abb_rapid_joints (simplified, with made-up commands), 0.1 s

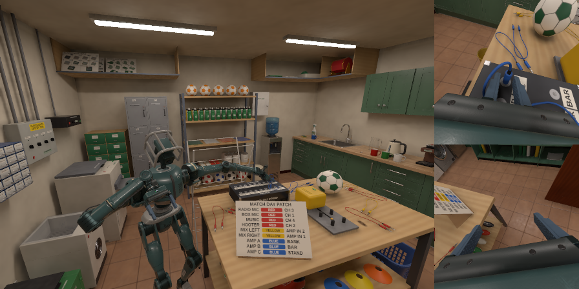R joints 96 56 -52 134 -102 103 -114, 412 -199 333, 71 7 -70, 10 -100 -1, 110. L joints 93 79 -123 31 -95 23 -143, 362 932 118, 34 77 -55, 91 -41 -1, 27. Torso joints 386. Base. Camera 1168 -554 862, -71 67 -23, 69 72 -1
T_ROB_R: MoveAbsJ [96.1,55.7,-52.5,133.6,-102.1,102.6,-114.4], v10, fine, tool0;
T_ROB_R: g_MoveTo 110.0;
T_ROB_L: MoveAbsJ [93.4,79.1,-123.1,30.6,-95.3,23.1,-143.2], v10, fine, tool0;
T_ROB_L: g_MoveTo 26.7;
Set_torso [386.5];
Set_base [0.0,0.0,0.0];

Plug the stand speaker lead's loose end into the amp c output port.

T_ROB_R: MoveAbsJ [96.0,55.9,-52.4,133.8,-102.0,102.5,-114.4], v10, fine, tool0;
T_ROB_L: MoveAbsJ [99.7,82.1,-123.6,36.0,-104.5,25.8,-138.8], v300, fine, tool0;
